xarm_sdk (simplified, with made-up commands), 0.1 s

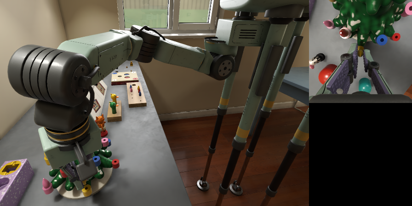R 609 500 110, 14 -15 -98, -74 -67 0, 11. Base. Camera 432 728 422, 7 -87 -48, -100 -9 1
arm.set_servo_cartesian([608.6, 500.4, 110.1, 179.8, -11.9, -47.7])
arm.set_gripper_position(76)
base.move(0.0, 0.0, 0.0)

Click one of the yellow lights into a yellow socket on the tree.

arm.set_servo_cartesian([609.2, 499.6, 102.1, 179.8, -11.9, -47.7])
arm.set_gripper_position(0)
